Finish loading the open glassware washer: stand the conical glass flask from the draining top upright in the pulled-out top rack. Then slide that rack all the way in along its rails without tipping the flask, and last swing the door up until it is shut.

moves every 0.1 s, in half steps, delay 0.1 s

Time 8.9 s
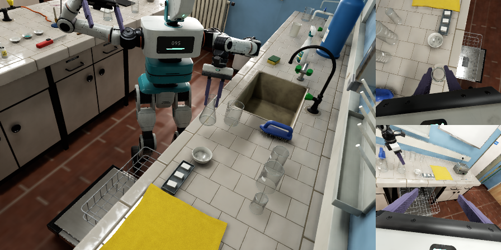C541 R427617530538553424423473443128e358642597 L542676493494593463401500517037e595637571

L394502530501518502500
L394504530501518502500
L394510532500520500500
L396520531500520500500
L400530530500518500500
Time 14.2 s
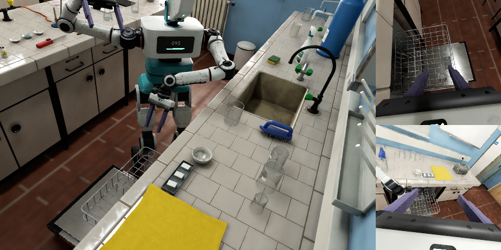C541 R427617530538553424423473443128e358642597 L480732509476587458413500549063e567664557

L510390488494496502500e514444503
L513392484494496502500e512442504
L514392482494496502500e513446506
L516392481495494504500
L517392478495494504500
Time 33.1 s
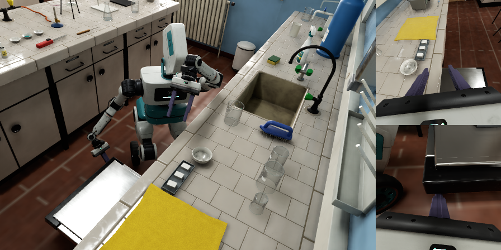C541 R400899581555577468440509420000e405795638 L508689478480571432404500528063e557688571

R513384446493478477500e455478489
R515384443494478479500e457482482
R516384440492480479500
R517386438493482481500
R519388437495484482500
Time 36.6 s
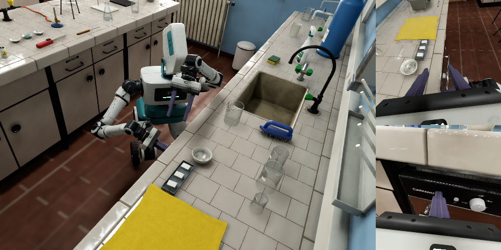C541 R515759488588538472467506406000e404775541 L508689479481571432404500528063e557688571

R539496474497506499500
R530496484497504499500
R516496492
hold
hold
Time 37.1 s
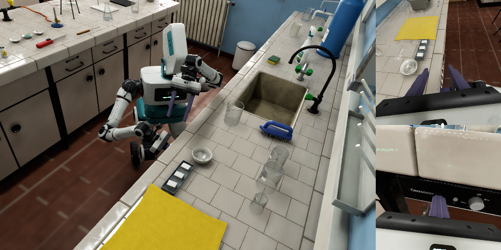C541 R525758482586538466462505408000e414775536 L508689479480571432404500528063e557688571

R481500507
R459502516500502500540
R432508518501504504540
R413514512500508506540
R402522497502510510540
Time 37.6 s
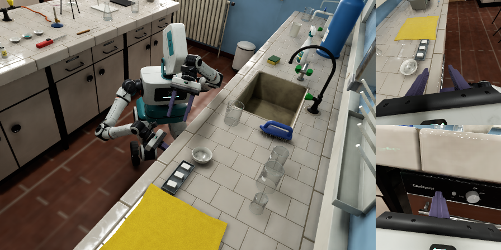C541 R516758484585538465460505408000e406775540 L508689479480571432404500528063e557688571

R402530484502514512540
R404532479503516514540e439488536
R410528479502514512530
R429522482504510509500
R451516489503508507500
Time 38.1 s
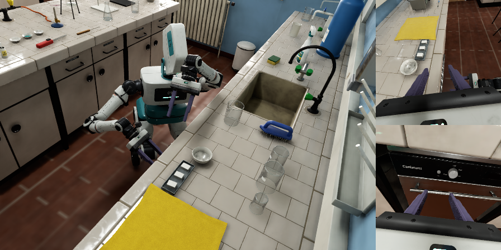C541 R490765481576547455449501414070e388772550 L508689478480571432404500528063e557688571

R474508493
hold
R500500500
hold
hold
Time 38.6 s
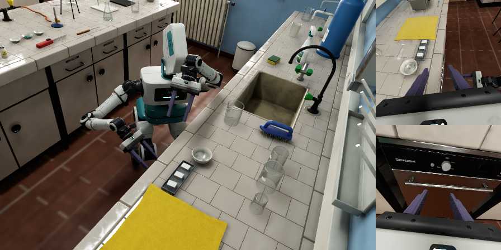C541 R483767479573550453446501416070e384770553 L508689479480571432404500528063e557688571

hold
hold
hold
hold
hold
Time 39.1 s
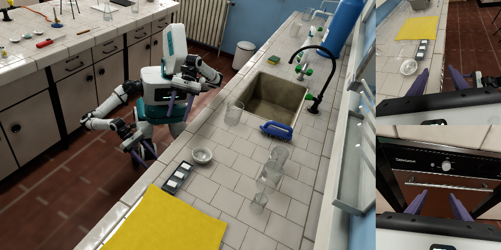C541 R484767479573550453446501416070e384770553 L508689479480571432404500528063e557688571

done
